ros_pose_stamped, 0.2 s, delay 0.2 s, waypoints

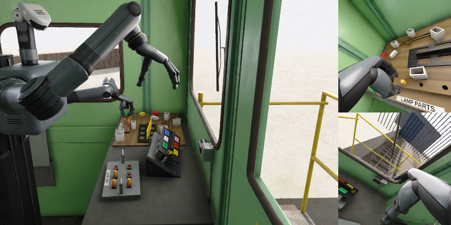R 562 -151 429, 0 0 -100, 100 0 0, 96, tips 17 -13 122, 29 106 123, 6 107 125, -18 107 121. L 306 549 77, 0 -1 -100, -73 -68 1, 23, tips 17 -27 124, 25 -67 124, 6 -67 125, -13 -40 67. Base. Camera 655 -1095 639, -5 95 -31, 100 6 1
right_pose: {position: {x: 0.5617, y: -0.1514, z: 0.4289}, orientation: {x: -0.707, y: -0.707, z: 0.000, w: 0.000}}
right_gripper: {position: 0.0960}
right_thumb: {thumb_x: 0.0168, thumb_y: -0.0127, thumb_z: 0.1219}
right_index: {index_x: 0.0291, index_y: 0.1060, index_z: 0.1235}
right_middle: {middle_x: 0.0056, middle_y: 0.1070, middle_z: 0.1246}
right_ring: {ring_x: -0.0180, ring_y: 0.1068, ring_z: 0.1211}
left_pose: {position: {x: 0.3062, y: 0.5490, z: 0.0769}, orientation: {x: 0.917, y: -0.399, z: 0.001, w: 0.006}}
left_gripper: {position: 0.0234}
left_thumb: {thumb_x: 0.0171, thumb_y: -0.0269, thumb_z: 0.1236}
left_index: {index_x: 0.0253, index_y: -0.0669, index_z: 0.1244}
left_middle: {middle_x: 0.0056, middle_y: -0.0668, middle_z: 0.1249}
left_ring: {ring_x: -0.0131, ring_y: -0.0401, ring_z: 0.0668}
base: {forward: 0.0000, left: 0.0000, turn_left: 0.000}

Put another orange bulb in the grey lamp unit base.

right_pose: {position: {x: 0.5616, y: -0.1520, z: 0.4290}, orientation: {x: -0.707, y: -0.707, z: 0.000, w: 0.000}}
left_pose: {position: {x: 0.3072, y: 0.5479, z: 0.0768}, orientation: {x: 0.917, y: -0.399, z: 0.001, w: 0.006}}
left_gripper: {position: 0.0225}
left_thumb: {thumb_x: 0.0172, thumb_y: -0.0267, thumb_z: 0.1236}
left_index: {index_x: 0.0252, index_y: -0.0666, index_z: 0.1243}
left_ring: {ring_x: -0.0131, ring_y: -0.0401, ring_z: 0.0669}
base: {forward: 0.0000, left: 0.0000, turn_left: -0.001}
